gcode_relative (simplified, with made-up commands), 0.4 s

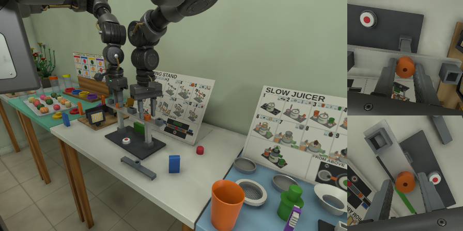R 448 -37 166, 0 0 -100, -99 11 0, 39. L 415 149 164, 1 0 -100, -8 100 0, 26. Base. Camera 109 -587 448, 60 69 -41, 76 -64 2

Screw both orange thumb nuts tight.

T1 G91 G1 X0.0 Y-0.2 Z0.2 A0.1 B0.0 C47.7 S38.6
T2 G91 G1 X0.0 Y0.0 Z0.0 A0.0 B0.0 C0.0 S16.6
